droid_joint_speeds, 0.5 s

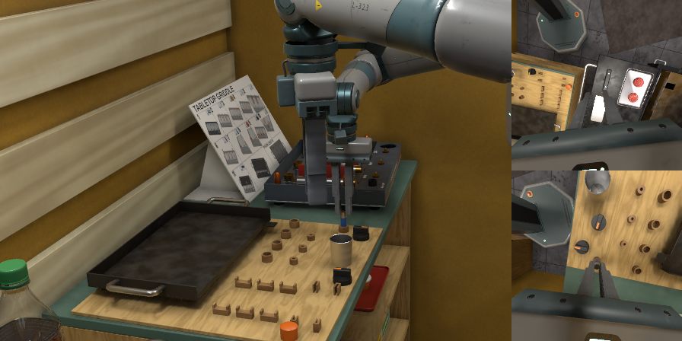R joints 61 61 -78 133 -110 89 -1, 421 -292 925, 0 0 -100, 95 -31 0, 12. L joints 113 56 -98 110 106 -97 54, 542 329 1199, 0 0 -100, 0 100 0, 28. Torso joints 794. Base. Camera 629 1234 1528, -1 -95 -31, -100 3 -6

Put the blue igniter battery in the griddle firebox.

[0.32, 0.14, 0.16, 0.15, 0.43, 0.19, 0.01, 1.00, 0.00, 0.00, 0.00, 0.00, 0.00, 0.00, 0.00, 0.78, 0.001, 0.000, 0.000, 0.000]
